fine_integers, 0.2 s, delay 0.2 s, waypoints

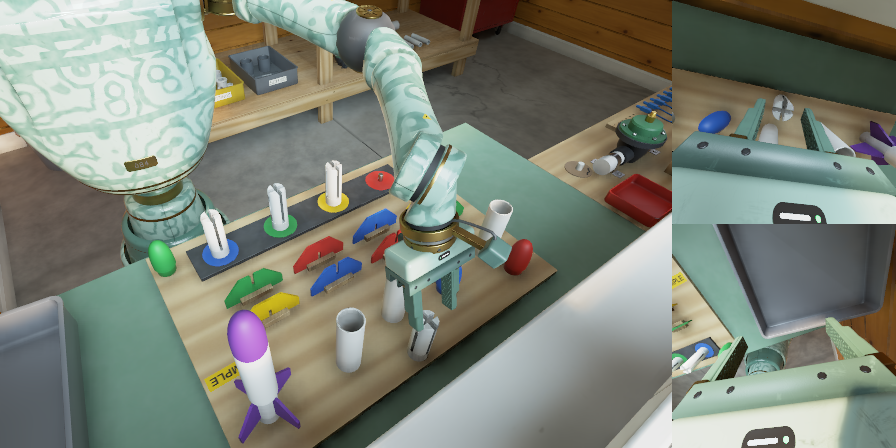R 478 -254 249, 0 0 -100, 0 -100 0, 110. L 688 325 136, 29 5 -96, 15 -99 -1, 51. Base. Camera 910 68 620, -63 30 -71, 43 90 1
47789,-25413,24910,31401,17,-36,11000,68843,32537,13618,-30723,-2228,-4548,5113,0,0,0

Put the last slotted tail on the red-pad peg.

47872,-25392,24842,31413,9,-16,11000,68861,32432,11024,-30701,-2205,-4604,5113,36,21,-5
